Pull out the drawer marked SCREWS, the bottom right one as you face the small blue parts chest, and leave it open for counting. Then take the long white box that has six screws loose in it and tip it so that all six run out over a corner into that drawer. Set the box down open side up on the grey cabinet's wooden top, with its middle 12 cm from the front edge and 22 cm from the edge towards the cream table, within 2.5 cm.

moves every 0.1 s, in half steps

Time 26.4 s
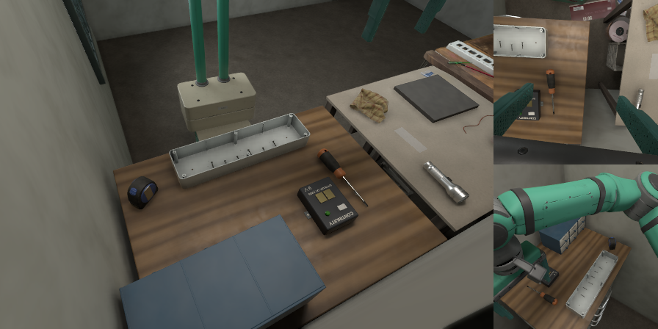C553 R583571391500600500594500534128e489522390

R500500500500500500460
R485506489500500500460
R460514473500500500460
R436522457500500500460
R422528449498500499460e424528510
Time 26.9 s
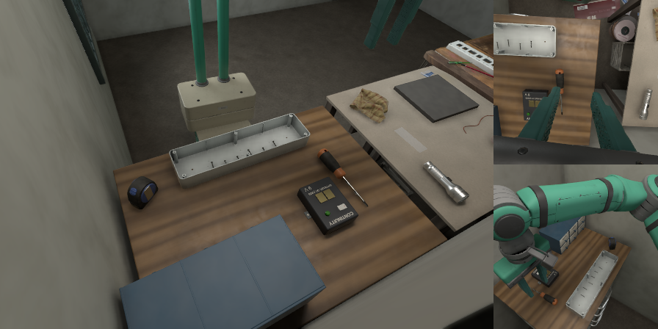C553 R574575384500600500594500535037e482526391

R413532442e418528517
R412534440496498501500
R412536440494498500500
R412536440494500500500e425524527
R412536438493500502500e428494538
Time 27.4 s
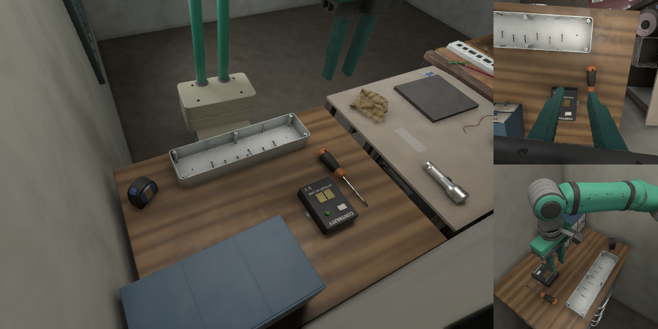C553 R550584368501600496594501535036e460534396

R412536438491498501500e431492540
R412536438489498501500e435514534
R415538436489498501500e440530532
R415540436489496501500e444534531
R416540434487496500500e446534532
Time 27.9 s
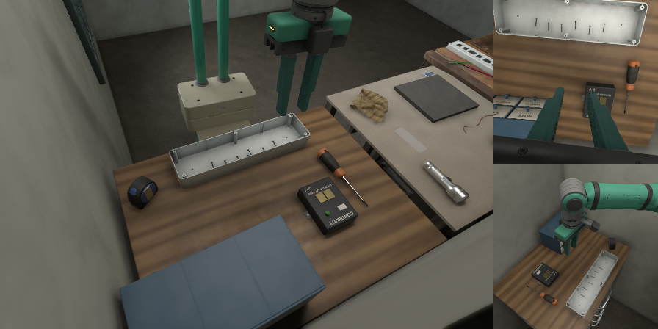C553 R527595352501599487593504538036e444538405

R416542434485498500500e450534533
R417540435485498500500e452534533
R417542435485498502500e457536533
R420544434483496501500e460554529
R421546432483496501500
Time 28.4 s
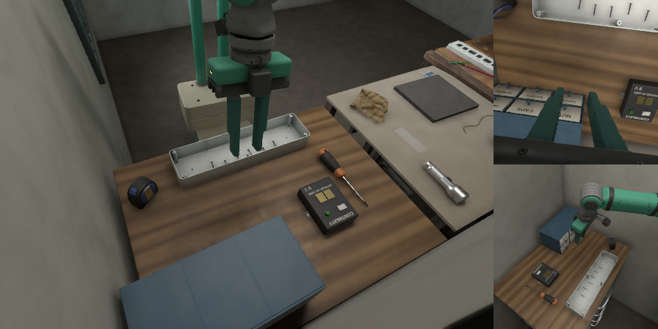C553 R505606334501597474591509539036e432549414

R420546434481496500500
R422546432479496500500
R425548431479496500500e472546531
R427550430479496500500e477544526
R427552430479496500500e479548527
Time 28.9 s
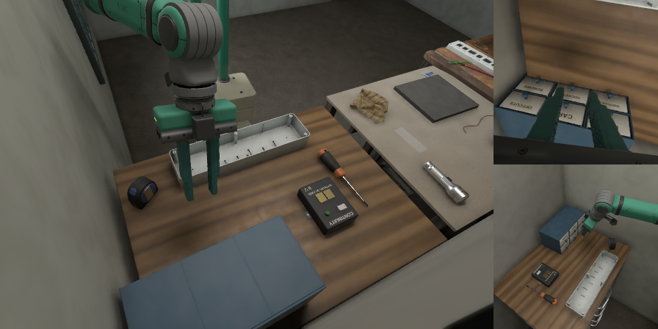C553 R484619316503591458590516541036e424563422

R432554427477496499500e485554523
R435556426477496501500e490558520
R443560426477494501500e498560514
R449564428479496500500e504558507
R462562434484498499500e513552498
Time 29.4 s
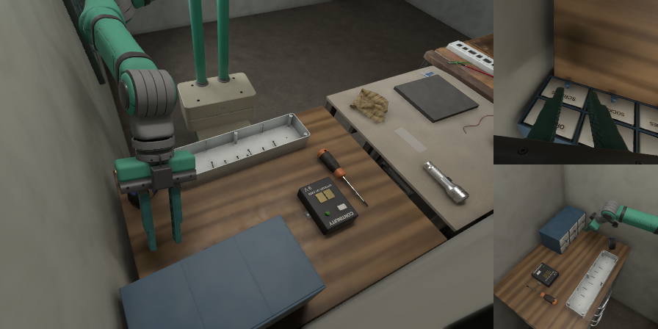C553 R468635297504582443588524541036e422577426

R480556444487498500500e518542489
R493538462
R501516484
R501502496498500499500
hold
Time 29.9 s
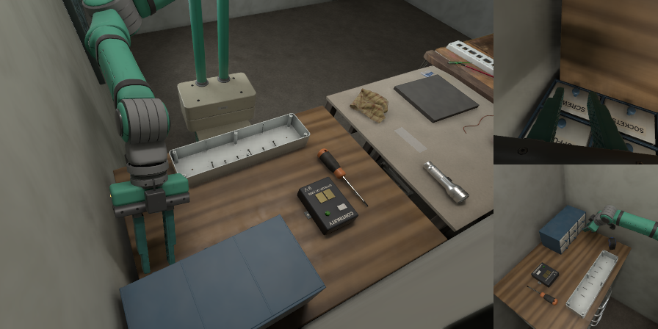C553 R466642291505579439588526541036e425583424

hold
R503510490
R506528475
R506538468
R504534472
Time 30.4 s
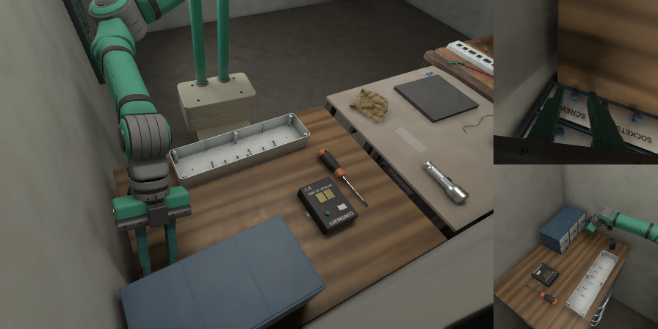C553 R467648286505579439588526541036e429586421

R501520484
hold
R498500499
hold
R500500500500500500464
hold
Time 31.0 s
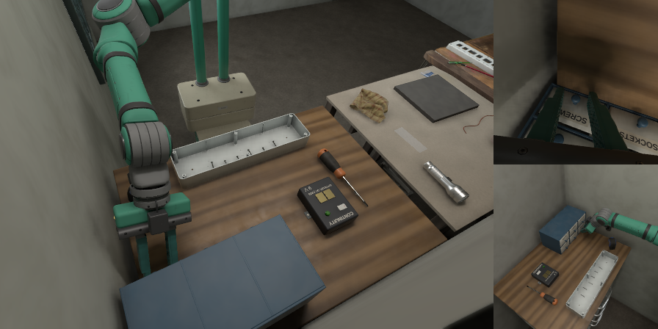C553 R467650284505579439588526541025e431587419

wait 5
R500502500
R500506500
R498508506
R491508516
R484508533e477502526
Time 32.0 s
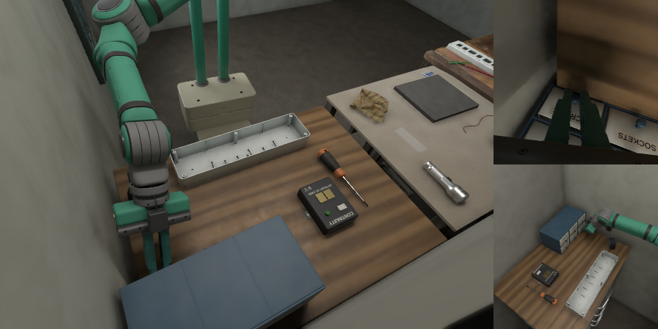C553 R466650286505579438588526541013e429588421

R478508544e470502537
R473508553e466504544
R472508556e464506550
R472508556e466504550
R473506554
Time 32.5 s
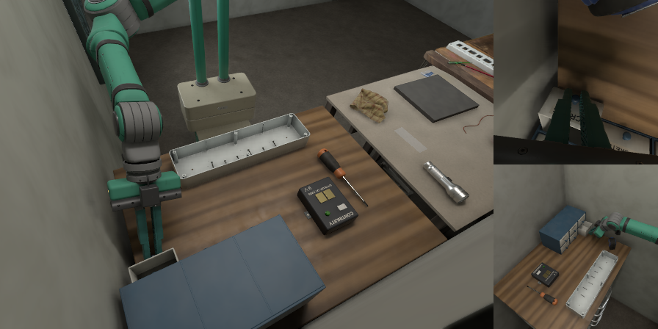C553 R459650299505578438588526541013e420589433

R475506547
R479506540
R492506525
R496506511
hold
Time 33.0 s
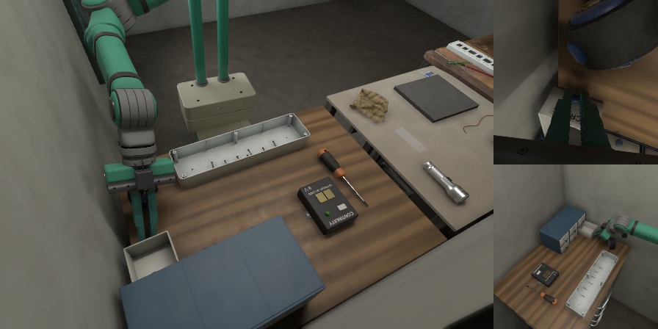C553 R456650306505579438588526540013e416590440

R499506502
R497504503
R498506499
R502506499
R503504497502500501539
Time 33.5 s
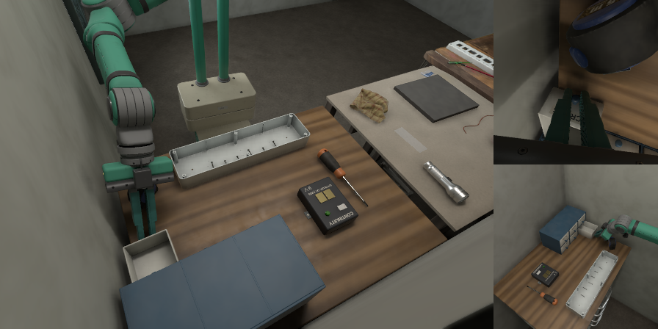C553 R455650307505579439588526541013e416590441

R503502497
R502496499
R503482505
R501472509499500502500
R502466513504494507500e490462497
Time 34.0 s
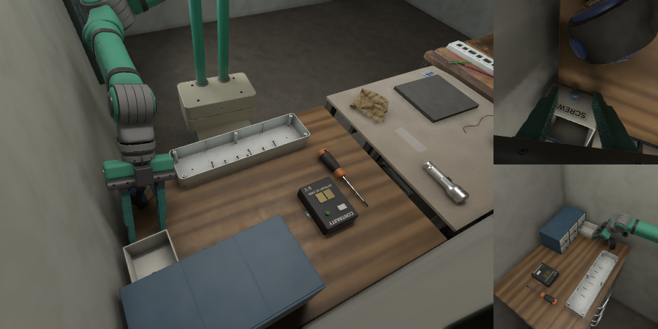C553 R456647308505579439587526541052e416588441

R505466518508490515500
R509466524512484522500
R511470526515482527500
R514472529514480529500
R517474532515480527500
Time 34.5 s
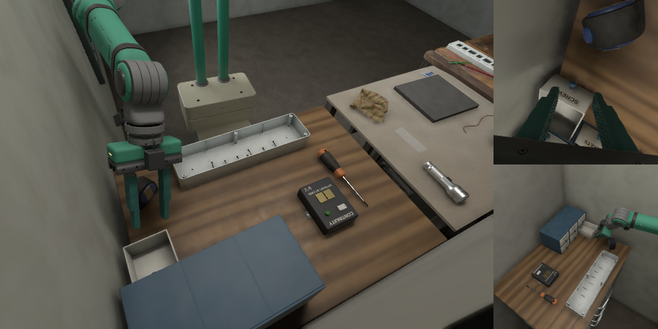C553 R458639314496585447574538556052e415573436

R518476537516482528500
R520478537516482528500
R522482538515480527500e514440475
R523484541515480527500
R526486544516480530500
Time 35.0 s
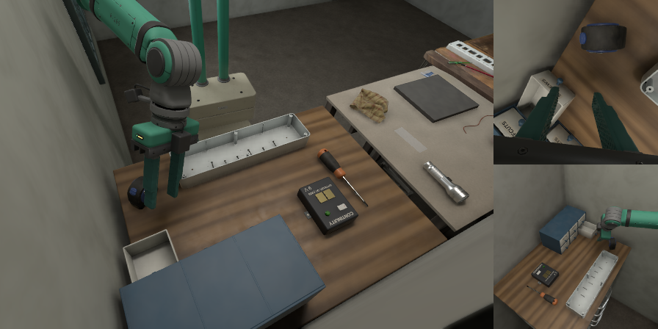C553 R464633324482589457551546573052e417558430

R528488544516482530500
R528490546515482527500
R528492546515482527500
R530494547516480528500
R532496547516480528500e536460465
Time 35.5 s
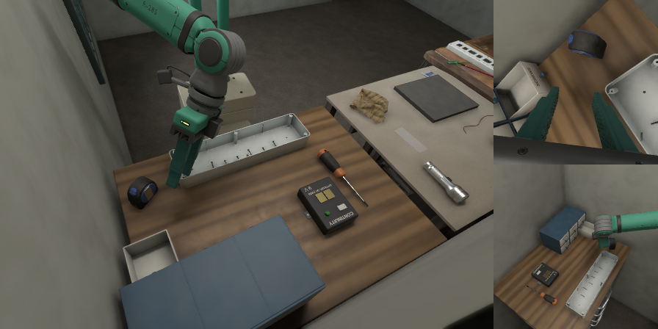C553 R471631336466587464525545586052e424548423

R530496547515482527500e538462464
R532496545515482527500
R532500547516482528500
R532502547516480530500
R530502545514480529500
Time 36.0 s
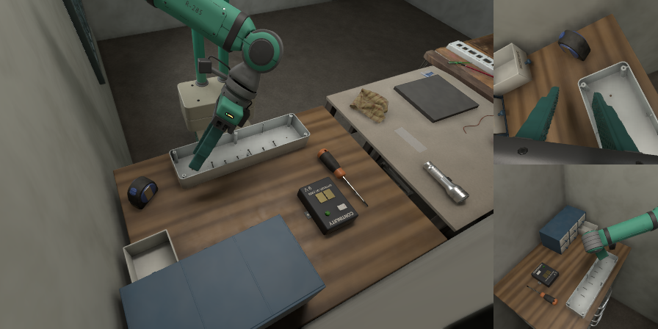C553 R480630349450580468498536593052e434540413

R528502544515482527500
R529504542516482528500
R529506540516482528500e562490456
R528506540514482529500e565490457
R526506539514482529500e574480458
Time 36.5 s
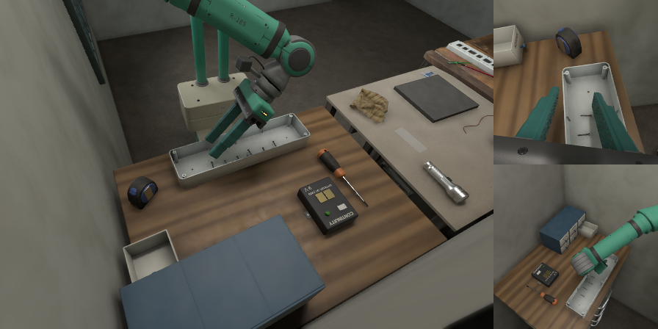C553 R487631360436569468473520594052e449537402

R525506535515482527500e581474460
R522506532515482527500e576486465
R520508529512486522500e559506470
R518508524510490516500
R510506514506494508500
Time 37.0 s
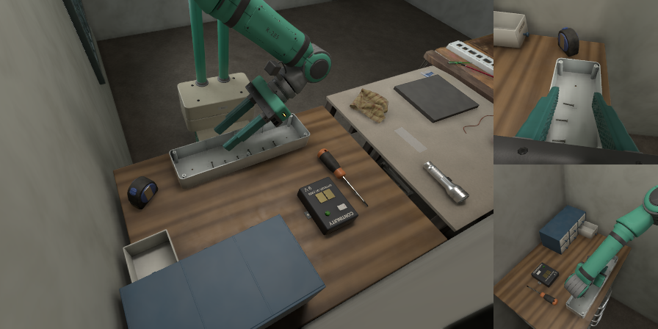C553 R493633368427558464457501590052e467535393

hold
hold
R500500500500502500540
R500506500500500500540
R500514500500500500540
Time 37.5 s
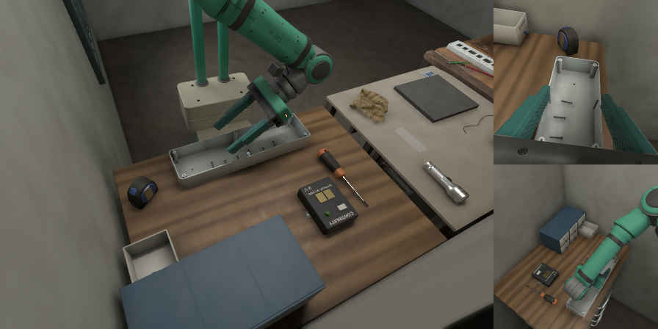C553 R493634369426557464457500590092e468536392

R500520500500500500536
R501520498
R500518500
R500520500
R500528500
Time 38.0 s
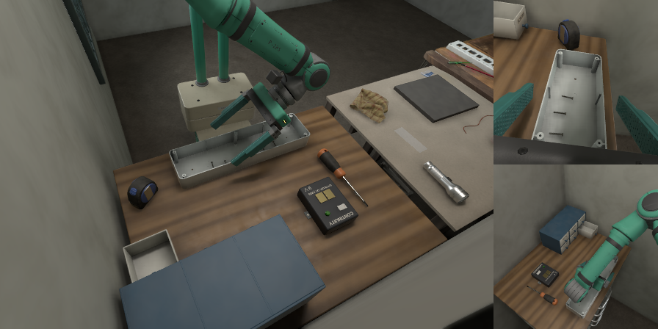C553 R493639369426557465457500590128e468541391

R501538498
R502544501
R500542500
R500528500
hold
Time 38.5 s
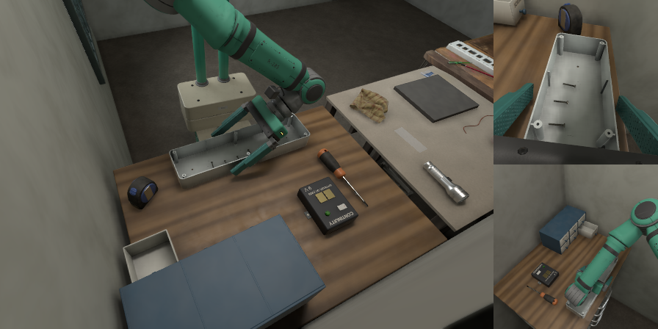C553 R493649369426557465457500590128e470549389

hold
hold
R500498500500500500468
hold
R500500500
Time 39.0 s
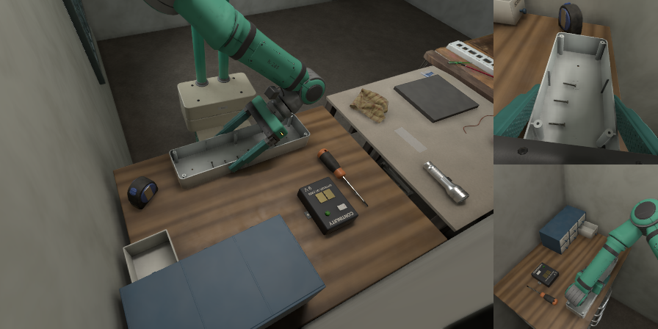C553 R493649369426557465457500590101e470549389

hold
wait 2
R500494500
R501480498e499478502
R502462494501500496500e491460510
R502444488502500492500e475444520
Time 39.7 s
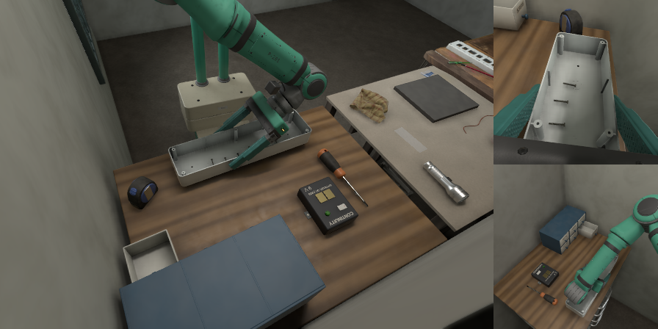C553 R494644368427558465457500590102e469545390

R500432479505500485500e459432531
R498426466508502481500e447424542
R497426455509502478500e444428548
R496430446510500476500e443440549
R493436439510500476500e448452547
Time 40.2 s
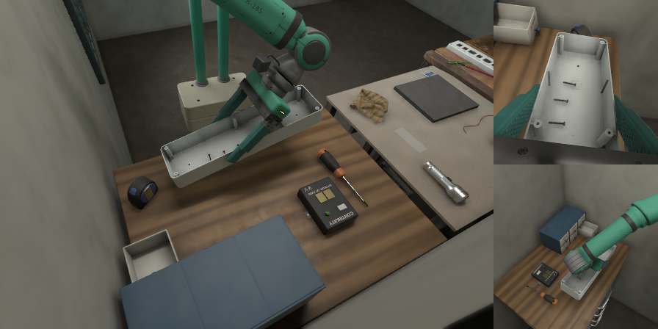C553 R493625357439574471457501590102e456527401

R491444433507500477500e455474538
R493450427506500479500e454512526
R491458422506500481500e462526515
R488466417505500483500e482518505
R488472415504500487500e499510498
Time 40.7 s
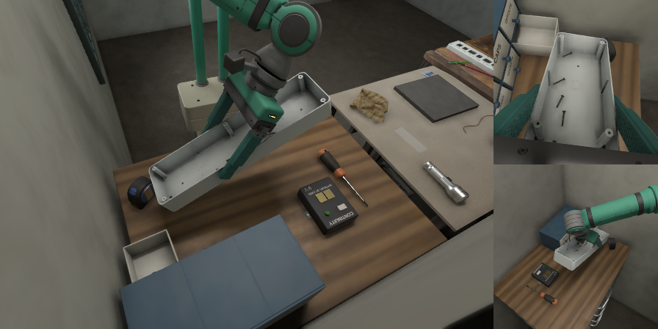C553 R490614336454586476458502591102e446528407

R488478415503500490500e510512488
R492486418500500492500e518514482
R494492429e520514481
R496496444499498498500e520512483
R498498464e514508488
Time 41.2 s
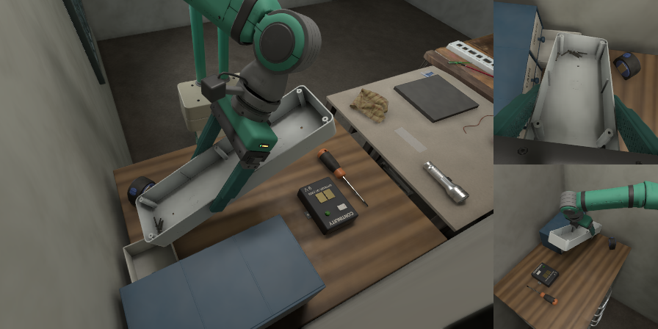C553 R488611318458588478458503591102e450531403

R498498485500500500500e506502495
hold
hold
R502500501
hold
hold
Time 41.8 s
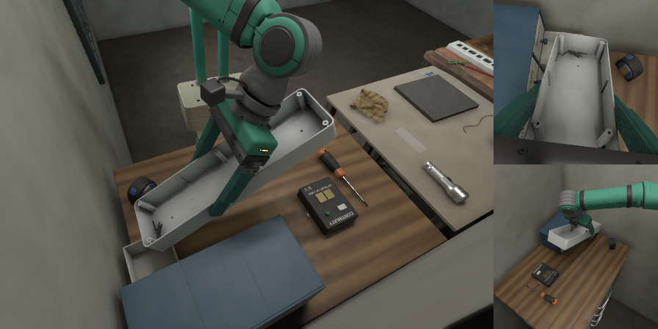C553 R488612317458588478458503591102e452532402

R502498501
R502498501501500498500
hold
hold
R498492493500506492500
R496484486501512484500
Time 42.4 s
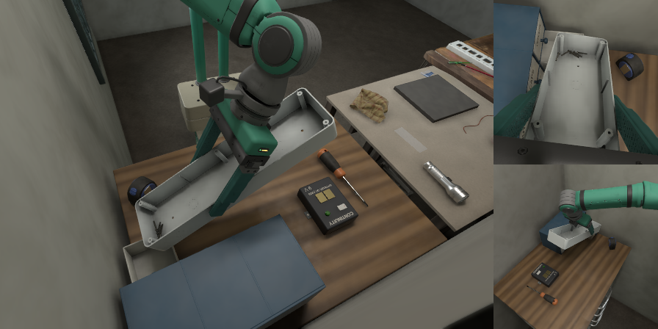C553 R488611317460589478460504591102e451532402

R493480481501514477500
R492480479497516476500
R487480479495518475500
R487480479493520475500
R486482479489522474500
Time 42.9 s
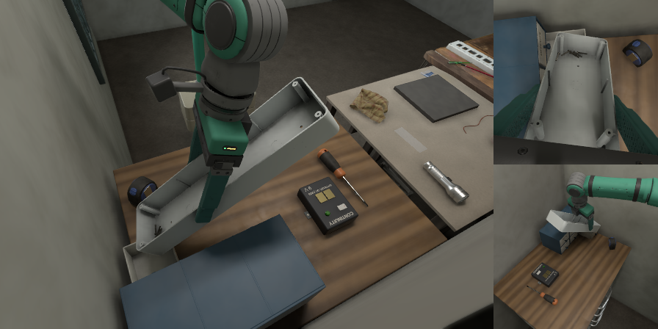C553 R485606311477595481477514596102e446535404

R485482481485522474500e466506523
R486484483482524478500e462504528
R490486484479524479500e462506530
R493492488478524483500
R493492489476524484500
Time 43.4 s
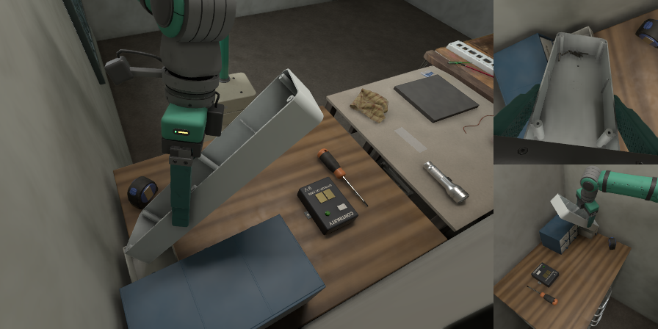C553 R482603307490594468503532595102e437537411

R498494493475526486500
R498496493474526488500
R500500494474526490500
R499502496474526490500
R504502495473524492500e482510518
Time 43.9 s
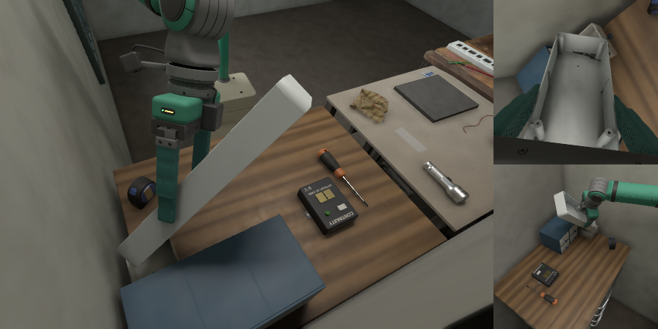C553 R481603305489585448529552580102e429541418

R504504495473524492500e488512511
R506506495473526492500
R506508495473526494500
R506510494471524493500
R506512494471524491500
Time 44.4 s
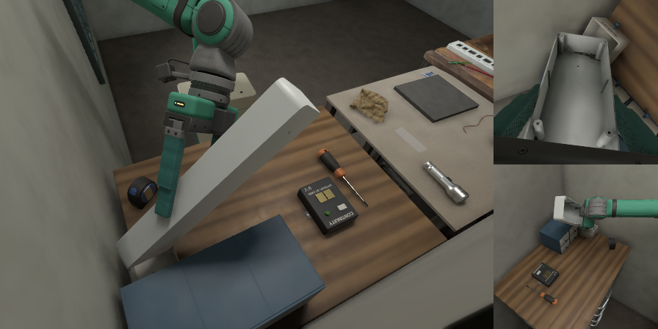C553 R482605303480570432548568556102e427547419

R502516494472522487500
R501516496472520487500
R494514506471516487500e485554514
R493508515471510485500
R488504519473506485500
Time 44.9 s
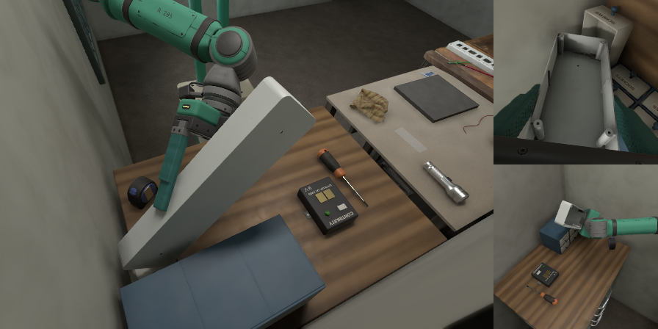C553 R482608304475553419564572528102e424562422

R489502522475504486500
R487500523475502486500
R485498523476502484500
R485498523478502483500e475556553
R486498525479500481500e477556556
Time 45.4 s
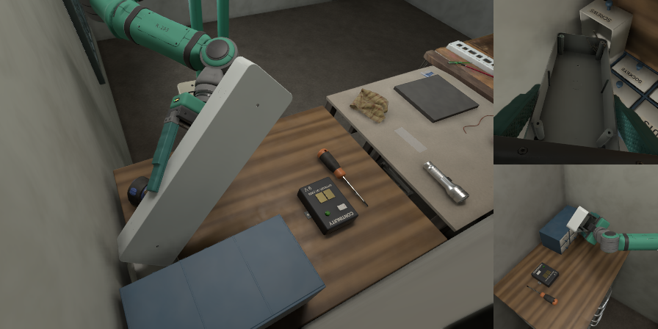C553 R478609310480537409574566510102e417578434

R484500524478498483500e480562559
R485502523478500483500e488570561
R487502523476500482500e494574561
R487502523477500480500
R487504523478500483500
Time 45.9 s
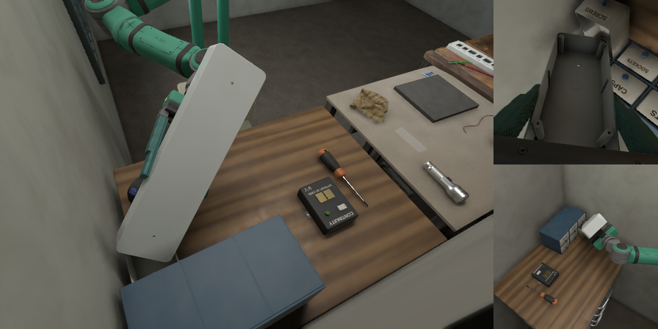C553 R474609316485520403584554498102e414596451

R487506521478500483500
R490506518479498485500
R491506516485498487500
R495504509492500493500
hold
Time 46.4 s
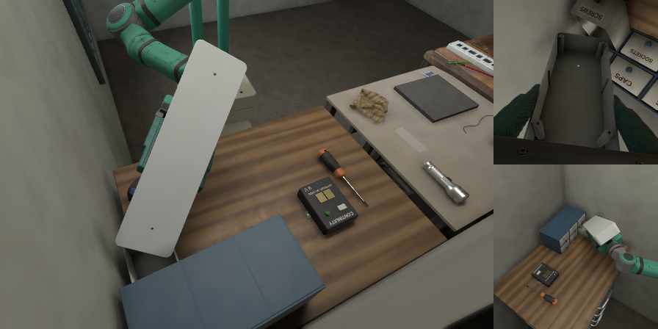C553 R472611321487506401590543491102e417613464

hold
hold
hold
hold
R498498499
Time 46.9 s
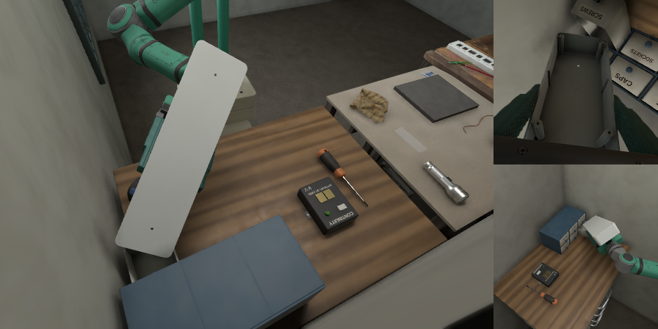C553 R472611321487506401590543491102e417613464

hold
R498498499
hold
hold
R505498497501504504500
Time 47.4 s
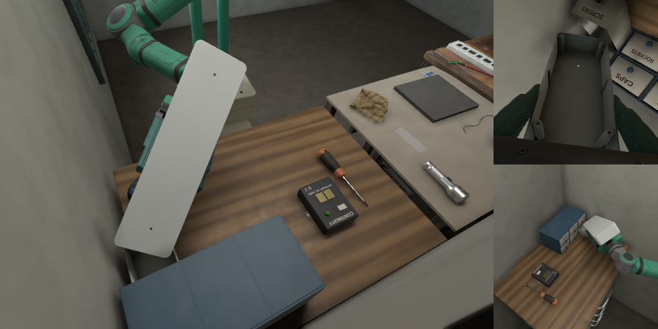C553 R471610321487506401590543491102e417613464

R510500495503510509500
R515502492504514514500e515496452
R515504492501516517500e523502446
R516506490499518518500
R516508490494518519500
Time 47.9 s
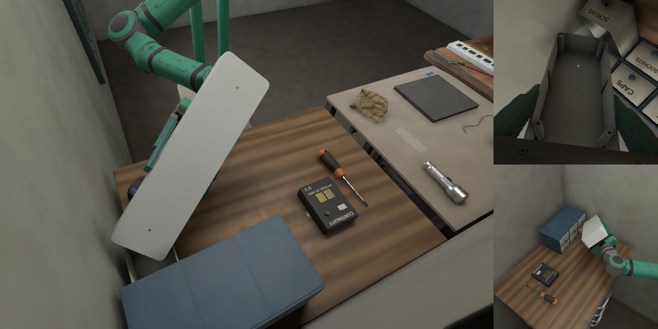C553 R475611319474505404581555480102e422614452

R512512493489518515500
R509514497482516511500
R506512502478512504500
R501508504477508499500
R498502506480506496500e520526504
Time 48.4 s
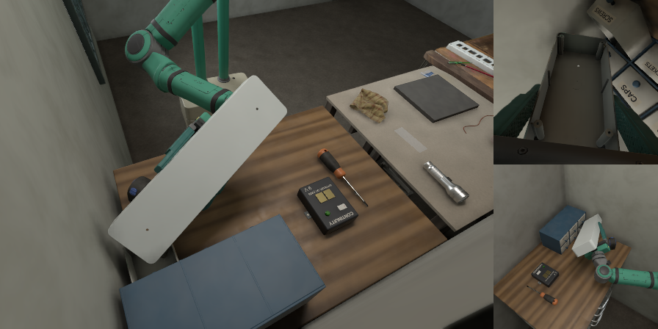C553 R477614318462487409573556461102e432625448

R499500504483502495500
R499500502
hold
hold
R497490503494502494500
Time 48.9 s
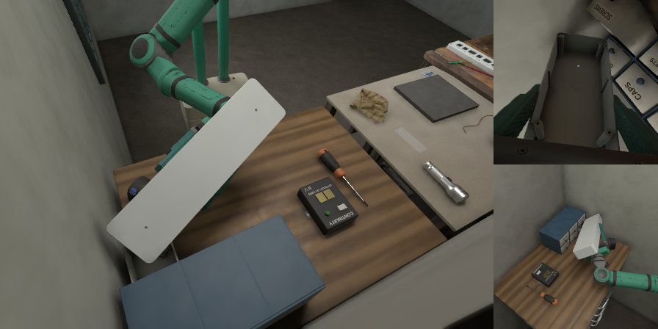C553 R477614319460481410574552456102e434627449

R496480505486502490500
R498474508481502486500
R498474508479502485500
R497474510477502487500
R498474508476500489500
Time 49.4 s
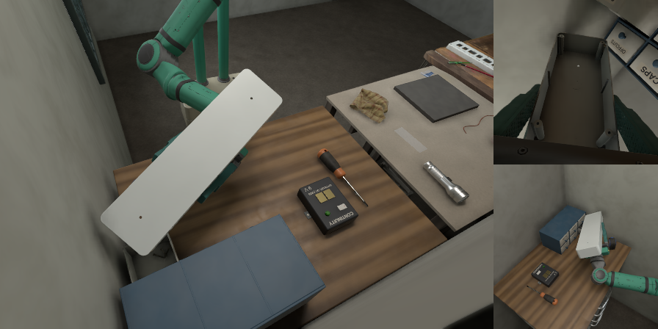C553 R475608321456471415578535448102e438632449

R500476506478500489500e512508493
R500482506483502493500
R501490504491502495500
hold
hold
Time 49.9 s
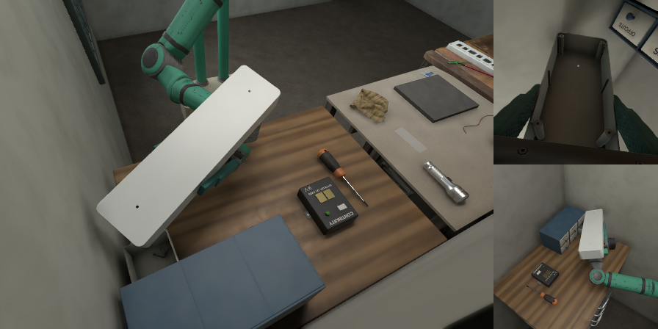C553 R476605322454463420579523444102e441634448

R502500492506502506500
R507502485515506511500
R512504481522510517500
R515506479523510520500
R515508479522510524500
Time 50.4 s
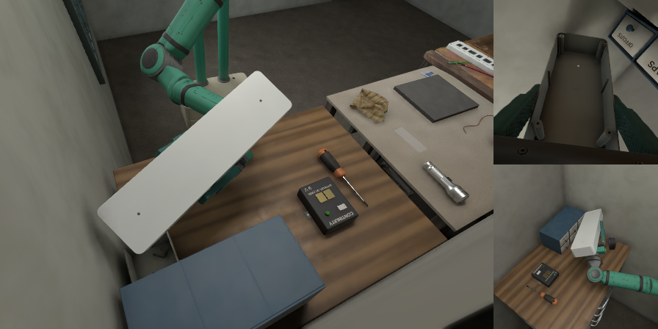C553 R478606318452468418572540443102e441632444

R515506479521508525500
R515506479519506527500e494474471
R514506481518504529500
R515506484516504530500
R516510488514502529500
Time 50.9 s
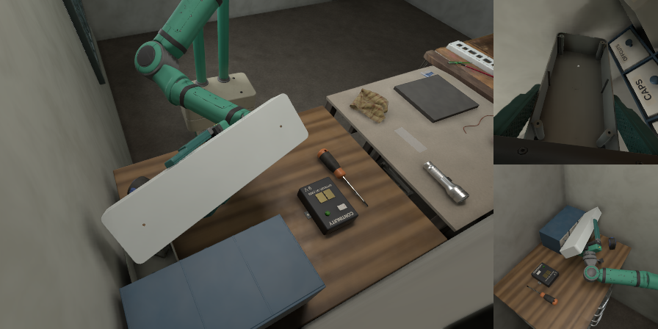C553 R482608313455471416554566448102e440626437

R514514490514500529500
R511514491512500529500
R508514494509500526500
R506512495506498521500
R502506499
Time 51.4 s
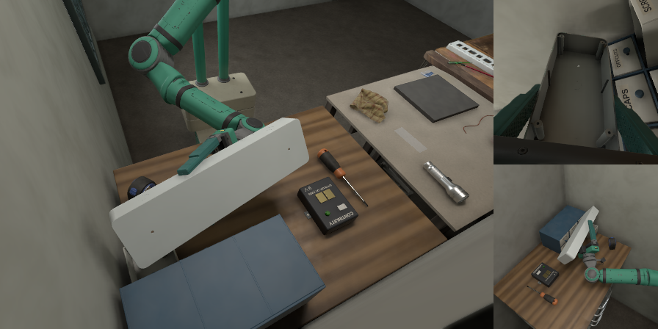C553 R484612311463468413535582455102e437621435

R501502498501500502500e497492495
hold
hold
R504496499506502506500
R507492496514502515500
